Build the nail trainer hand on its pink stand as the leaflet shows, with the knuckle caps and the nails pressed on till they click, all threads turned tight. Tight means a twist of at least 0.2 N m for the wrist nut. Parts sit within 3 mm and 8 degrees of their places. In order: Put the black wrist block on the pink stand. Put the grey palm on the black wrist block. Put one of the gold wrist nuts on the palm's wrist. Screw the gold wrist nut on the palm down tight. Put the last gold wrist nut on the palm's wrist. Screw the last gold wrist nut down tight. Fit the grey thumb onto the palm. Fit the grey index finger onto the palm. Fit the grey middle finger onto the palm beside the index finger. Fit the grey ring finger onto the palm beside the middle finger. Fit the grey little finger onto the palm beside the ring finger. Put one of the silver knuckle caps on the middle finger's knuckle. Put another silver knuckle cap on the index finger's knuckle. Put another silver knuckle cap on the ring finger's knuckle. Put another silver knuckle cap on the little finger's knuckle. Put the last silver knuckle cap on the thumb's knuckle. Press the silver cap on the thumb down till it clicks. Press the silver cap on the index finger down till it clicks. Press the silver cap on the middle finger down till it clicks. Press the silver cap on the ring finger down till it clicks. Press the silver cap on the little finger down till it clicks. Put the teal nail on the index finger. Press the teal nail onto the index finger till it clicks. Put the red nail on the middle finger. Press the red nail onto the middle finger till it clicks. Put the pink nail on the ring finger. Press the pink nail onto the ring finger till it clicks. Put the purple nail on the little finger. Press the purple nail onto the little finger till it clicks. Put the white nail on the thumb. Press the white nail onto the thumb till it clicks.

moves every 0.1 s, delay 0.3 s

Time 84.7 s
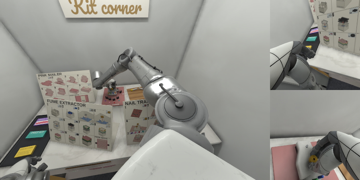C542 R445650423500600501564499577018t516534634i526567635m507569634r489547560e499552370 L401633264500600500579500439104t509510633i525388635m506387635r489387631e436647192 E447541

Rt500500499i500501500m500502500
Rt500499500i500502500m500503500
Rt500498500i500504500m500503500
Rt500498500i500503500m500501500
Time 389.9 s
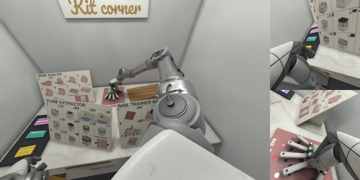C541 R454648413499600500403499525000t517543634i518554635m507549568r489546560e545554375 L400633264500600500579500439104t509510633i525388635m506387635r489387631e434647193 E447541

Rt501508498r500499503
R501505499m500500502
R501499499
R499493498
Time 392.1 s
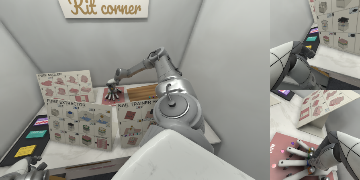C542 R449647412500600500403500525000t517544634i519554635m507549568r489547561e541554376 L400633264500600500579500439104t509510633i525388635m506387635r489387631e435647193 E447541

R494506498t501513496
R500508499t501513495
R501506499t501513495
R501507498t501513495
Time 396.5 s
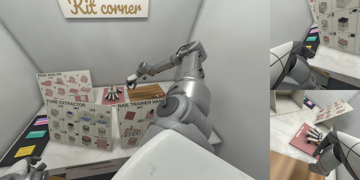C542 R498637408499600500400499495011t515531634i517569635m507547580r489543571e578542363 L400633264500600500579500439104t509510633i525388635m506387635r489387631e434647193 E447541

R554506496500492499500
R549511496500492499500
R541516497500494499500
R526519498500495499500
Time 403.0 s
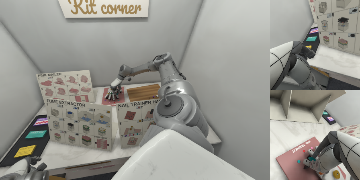C542 R462645400501600500414501450001t516538634i517562635m507549568r489547560e548560374 L400633264500600500579500439104t509510633i525388635m506387635r489387631e435647193 E447541

R501506497t501511497
R499506498t501511497
R500504499t501511497
R500501499t501511497
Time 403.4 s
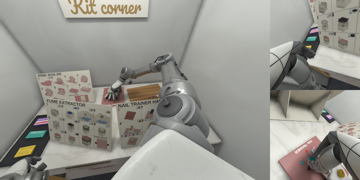C542 R463649397500600500411500455001t516538634i517562635m507549568r489547560e551561374 L400633264500600500579500439104t509510633i525388635m506387635r489387631e434647193 E447541

Rt501511496
Rt501511496
Rt501511496
R500499498500501500500t501511497
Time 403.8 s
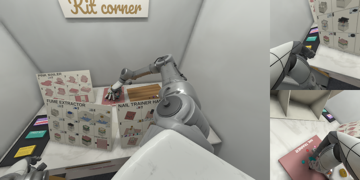C542 R463651397500600500411500455001t516538634i517562635m507549568r489547560e551562373 L400633264500600500579500439104t509510633i525388635m506387635r489387631e435647193 E447541

R499500498t501511497
R499501498500501500500t500506499i500495499
Rt500500499i500501500
Rt500499500
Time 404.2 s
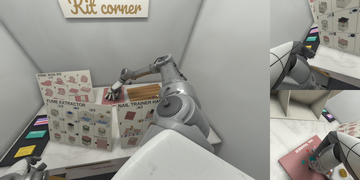C542 R463651397500600500410500456001t517538634i517562635m507549568r489547560e551562373 L400633264500600500579500439104t509510633i525388635m506387635r489387631e435647193 E447541

hold
Rt500499500i500501500
hold
Rt499496500i499504500
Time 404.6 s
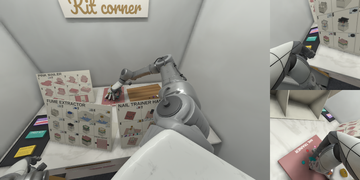C542 R463651397500600500410500456003t516537634i517564636m507549568r489547560e551563373 L400633264500600500579500439104t509510633i525388635m506387635r489387631e435647193 E447541

hold
Ri500504500m500500502r500499503
Ri500502500m500497505r500499505
Rm500500506r500499506
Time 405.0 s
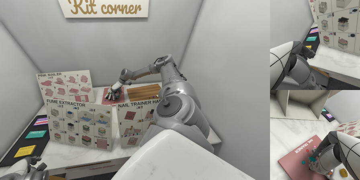C542 R463651397500600500410500456006t516535634i517565636m507549568r489547560e551563373 L400633264500600500579500439104t509510633i525388635m506387635r489387631e435647193 E447541

Rm500498506r500499506
R501496498m499500507r500499505
R501491498r500498504
R500489500t500501500i500498500m500501504r500498503
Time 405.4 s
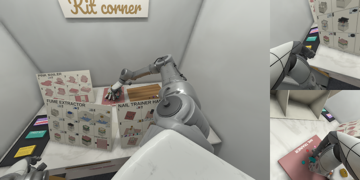C542 R463651397500600500410500456010t516532634i517569636m507547572r489546565e551563373 L400633264500600500579500439104t509510633i525388635m506387635r489387631e435647193 E447541

R498491502t500506499i500494499m500501501r500499500
R498495503t500501500i500499500m500501502r500500501
hold
Rm500500501r500500501
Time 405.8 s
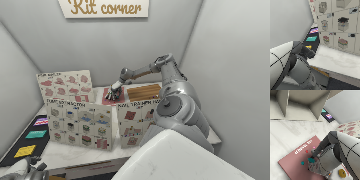C542 R463649397500600500410500456009t516532634i517569636m507546579r489544571e551561373 L400633264500600500579500439104t509510633i525388635m506387635r489387631e435647193 E447541

hold
Rt500502500i500496500
Rt501505500i500495500
Ri500495500
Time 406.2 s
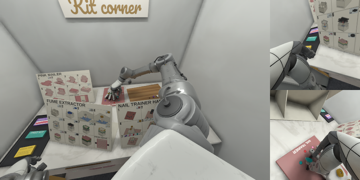C542 R462648398500600500410500456008t516533634i517568636m507547580r489544571e551561374 L400633264500600500579500439104t509510633i525388635m506387635r489387631e435647193 E447541

Rt501504500i501494500
Rt501504500i501495500
Ri501494500
Rt500503500i500495499
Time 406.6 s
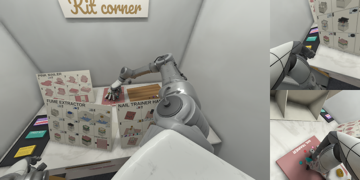C542 R462648398500600500410500456001t516538634i517563636m507547580r489544571e551561374 L400633264500600500579500439104t509510633i525388635m506387635r489387631e435647193 E447541

Rt500503500
R500500498t500504501i500498500
R500504498t501504500
R500506499t500502499
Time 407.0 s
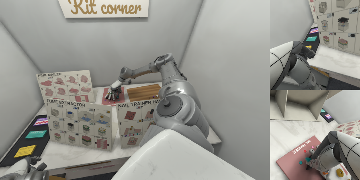C542 R462648398500600500410500456000t517541634i518556635m507547580r489544571e551561374 L400633264500600500579500439104t509510633i525388635m506387635r489387631e435647193 E447541

R500507499t501507497i502492497m500500499r500500499
R501507499t501512496i502488496m500500496r500500497
R501508499t501513496i502487495
Rt501513496m500500497r500500497
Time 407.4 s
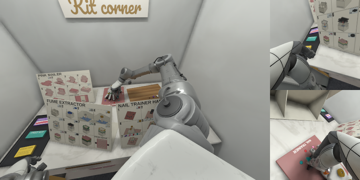C542 R462650398499600500410499456000t517543635i518556636m507547580r489544571e550562374 L400633264500600500579500439104t509510633i525388635m506387635r489387631e435647193 E447541

Rt501513496m500500497r500500497
Rt501513496m500500497r500500497
hold
Rt501513496m500500497r500501497
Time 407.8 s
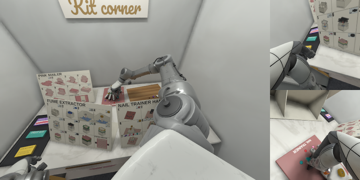C541 R462650399499600500410499457000t517543634i518555635m507547576r489544568e549563374 L400633265500600500579500439104t509510633i525388635m506387635r489387631e434647194 E447541

R501504499
R501497499t501513496m500500497r500501497
R501489498t501512496m500500497r500501497
R501482498t501512496m500500497
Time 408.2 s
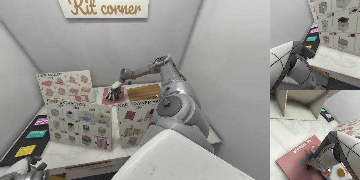C541 R462650399499600500410499457000t517543635i518555635m507547572r489544564e549563375 L400633265500600500579500439104t509510633i525388635m506387635r489387631e434647194 E447541

R509476499t501510496i502490496m500500499r500500499
R522475501500501500500t500501498i500500499m500500504r500499504
R536479504500502500500t499491499i499511500m500498508r500499506
R546486506500502500500t498488500i498514500m500498509r500499506
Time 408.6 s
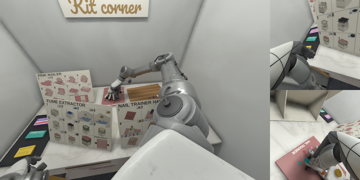C542 R463645398500600500410500456000t517544635i518555635m507547569r489545561e551560373 L400633264500600500579500439104t509510633i525388635m506387635r489387631e435647193 E447541

R551492507500502500500m500500505r500499506
R552496507499502500500m500501504r500499505
R553498506499502500500m500501502
R552498506500502500500
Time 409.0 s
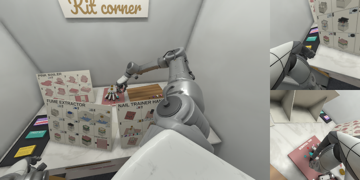C542 R478638401500600501409500459004t516535634i517566635m507545578r489544567e562552371 L400633264500600500579500439104t509510633i525388635m506387635r489387631e435647193 E447541

R553499506500502499500
R553499507500502499500
R553499508500502500500
R552499507500502500500
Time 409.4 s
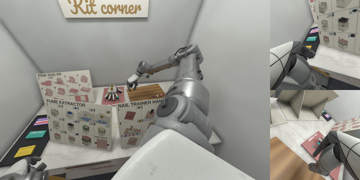C542 R500637404499600500408499462010t515532634i516570635m507547580r489543571e575546365 L400633264500600500579500439104t509510633i525388635m506387635r489387631e434647193 E447541

R553500507500502499500
R552500507500502499500
R553499507500502500500
R553499506500502500500
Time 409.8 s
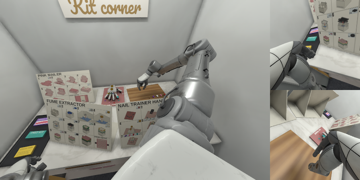C542 R522637407499600500407499464010t515532634i516570635m507547580r489543571e583540360 L400633264500600500579500439104t509510633i525388635m506387635r489387631e434647193 E447541

R553500506500502499500
R552500507500502499500
R552502507500503499500
R552504506
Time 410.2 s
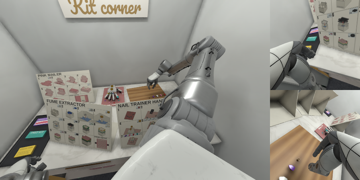C542 R545637411499600500406499467010t515532634i516570635m507547580r489543571e587537357 L400633264500600500579500439104t509510633i525388635m506387635r489387631e434647193 E447541

R549509505500502499500
R542514505
R530518503501502499500e499523505
R516519501
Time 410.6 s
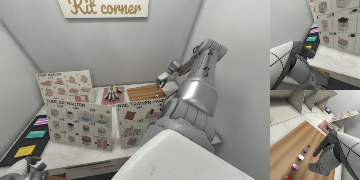C542 R567639414499600500405499470010t515532634i516570635m507547580r489543571e589538356 L400633264500600500579500439104t509510633i525388635m506387635r489387631e434647193 E447541

R506513499
R502506498500500499500
hold
hold
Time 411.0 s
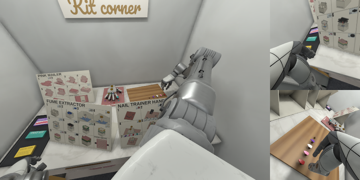C542 R577646416499600500404499472010t515532634i516570635m507547580r489543571e589547357 L400633264500600500579500439104t509510633i525388635m506387635r489387631e434647193 E447541

hold
R500502496
R500506492
R501511490500501500500
R501515490
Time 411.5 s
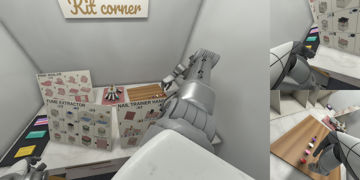C542 R578647416500600500404500473010t515532634i516570635m507547580r489543571e589549357 L400633264500600500579500439104t509510633i525388635m506387635r489387631e434647193 E447541

R501517493501501500500
R500516497
R500512498
R500508498
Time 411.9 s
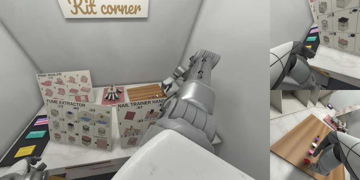C542 R578652413500600500404500473010t515532634i516570635m507547580r489543571e589549357 L400633264500600500579500439104t509510633i525388635m506387635r489387631e434647193 E447541

hold
R500500499
hold
hold
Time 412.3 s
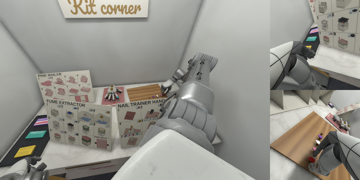C542 R578658413500600500403500474010t515532634i516570635m507547580r489543571e589554357 L400633264500600500579500439104t509510633i525388635m506387635r489387631e434647193 E447541

Rt500502500i500498500
Rt501505500i501495500
hold
Rt501504500i501495500
Rt501504500i500495500
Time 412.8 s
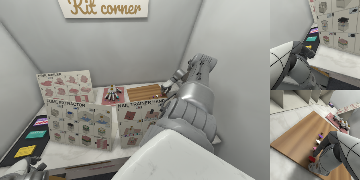C542 R578658413500600501403500474010t515532634i516569635m507547580r489543571e589554357 L400633264500600500579500439104t509510633i525388635m506387635r489387631e434647193 E447541

Ri500495500
Rt500502499i500497499
Rt500506498i501494497m500500498r500500498
R500499498t501510497i502490496m500500496r500500497
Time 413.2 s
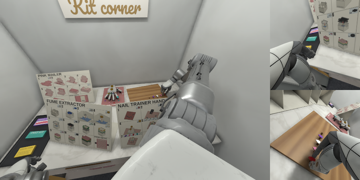C542 R578658413500600501403500474002t516537634i517564636m507547580r489543571e589554357 L400633264500600500579500439104t509510633i525388635m506387635r489387631e434647193 E447541

Rt501511496i502489496r500500497
R500497498t501511497m500500496r500500497
R500491498t500511497m500500497r500500497
R500483499t500510497m500500497r500500497
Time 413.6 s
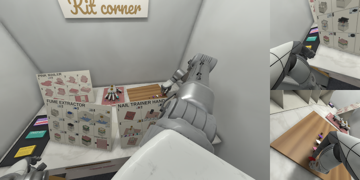C542 R578658413500600501403500474001t516537634i517563635m507547578r489543570e589554357 L400633264500600500579500439104t509510633i525388635m506387635r489387631e434647193 E447541

R497471498t500511497m500500497r500500497
R491463497t500511497m500500497r500501497
R477461495t500511497m500500497r500501497
R462467493t500510497m500500497r500501497
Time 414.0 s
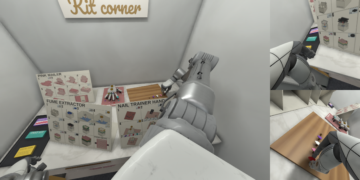C542 R578655413500600501403500474001t516538634i518563635m507547574r489543566e589551357 L400633264500600500579500439104t509510633i525388635m506387635r489387631e434647192 E447541

R452477491t500510497m500501497r500501498
R448486491t500511497
R446492491t500511497m500501498r500502499
R446496491t500511497
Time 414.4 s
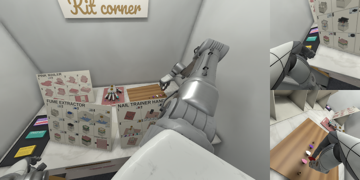C542 R569641411500600501403501474001t516538634i518563635m507547570r489544562e589536355 L400633264500600500579500439104t509510633i525388635m506387635r489387631e434647193 E447541

R446498491t500511497
R445498490t500511496
R445498490t500511496
R446498491t500511496
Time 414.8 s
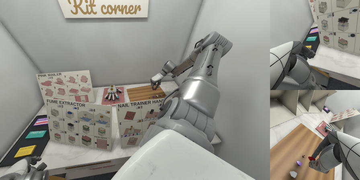C542 R547638408501600501403501474001t516538634i518563635m507548568r489546561e588532354 L400633264500600500579500439104t509510633i525388635m506387635r489387631e434647193 E447541

R446499491500501501500t500510497
R446499490t500510497
R446498490t500510497
R446498491t500511497e477516516
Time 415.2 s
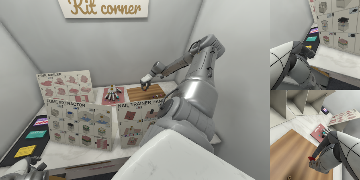C542 R523637405501600501404501474001t517538634i518563635m507548568r489547560e586536357 L400633264500600500579500439104t509510633i525388635m506387635r489387631e434647193 E447541

R445498491t500511497e475517516
R445498490t500511497e472518516
R446499490t500511497
R446498490t500511497
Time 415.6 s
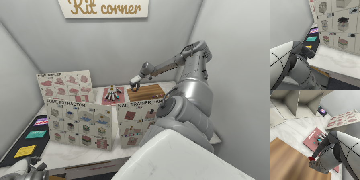C542 R501638401500600500403500475001t516538634i518563635m507548567r489547560e579543363 L400633264500600500579500439104t509510633i525388635m506387635r489387631e434647193 E447541

R446500490t500511496
R447503490500500500500t500511496
R452507492t500511496
R459511492t500510497
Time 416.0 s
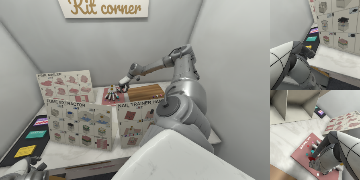C542 R477638398500600500403500475001t516538634i518563635m507548567r489547560e567549369 L400633264500600500579500439104t509510633i525388635m506387635r489387631e434647193 E447541

R473514494t500510497
R486513496t500511497
R496508498t500511497
Rt500511497
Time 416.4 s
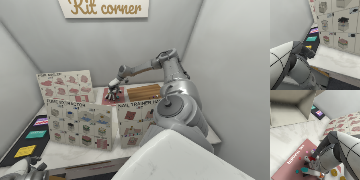C542 R457641395501600500403501475001t517538634i518563635m507548567r489547560e552556374 L400633264500600500579500439104t509510633i525388635m506387635r489387631e435647193 E447541

Rt500511497
Rt500511496
R500500498500501500500t500511496
R502504494500503500500t500511496
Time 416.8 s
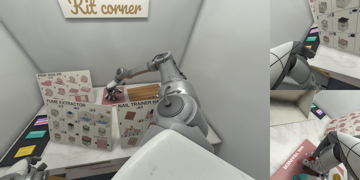C542 R453645394500600500403500475001t516538634i518563635m507548567r489547560e549559374 L400633264500600500579500439104t509510633i525388635m506387635r489387631e435647193 E447541

R503509490500505501500t500511497
R503509491t500511497
R502507495501502500500t500511497
R500505498t500511497
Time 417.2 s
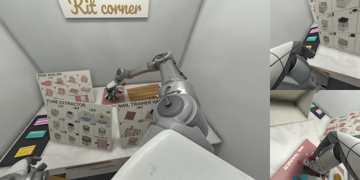C542 R454646393500600500403500476001t517538634i518563635m507548567r489547560e549559374 L400633264500600500579500439104t509510633i525388635m506387635r489387631e435647193 E447541

R500505499500500500500t500511496
Rt500511496
R500500499t500511496
Rt500511497
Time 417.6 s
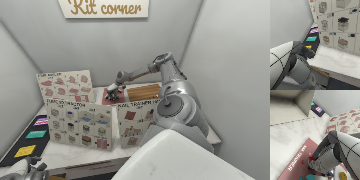C542 R454650391500600501402500480001t516538634i518563635m507548567r489547560e550560374 L400633264500600500579500439104t509510633i525388635m506387635r489387631e435647193 E447541

Rt500511497
Rt500511497
R499500498t500511497
R499501498500501500500t500508498i501492498
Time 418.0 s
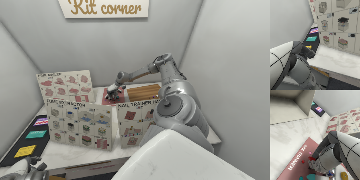C542 R454651392500600500402500480001t517538634i518563635m507548567r489547560e550561374 L400633264500600500579500439104t509510633i525388635m506387635r489387631e435647193 E447541

Rt500503499i500497499
Rt500499500i500501500
hold
Rt500499500i500501500
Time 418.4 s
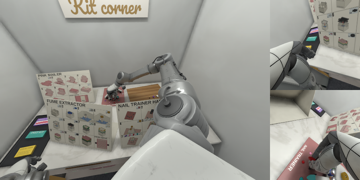C542 R454651392500600500402500480001t516538634i517563635m507548567r489547560e549561374 L400633264500600500579500439104t509510633i525388635m506387635r489387631e435647193 E447541

Ri500501500
Rt500497500i500503500
Rt500496500i500504500
Rm500500502r500499502
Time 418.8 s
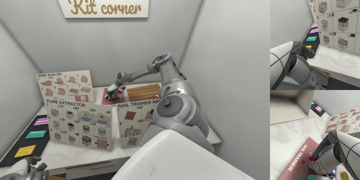C542 R454651391500600500402500481004t516536634i517564635m507548567r489547560e549561374 L400633264500600500579500439104t509510633i525388635m506387635r489387631e435647193 E447541

Ri499502500r500498505
R500498499t500499500i499501500m500500506r500497507
R500494499m500497507r500498507
R500489499t500501500i500499500m499499510r500499506
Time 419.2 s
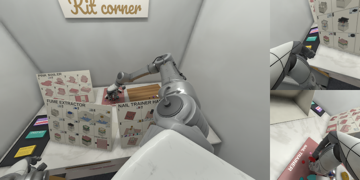C542 R454651391500600500402500481009t516533634i517568635m507548568r489546561e549561374 L400633264500600500579500439104t509510633i525388635m506387635r489387631e435647193 E447541

R499490500t500505499i500496499
R499493502t500501500i500499500r500500502
Rt500503499i500497499
Rt500498500i500501500
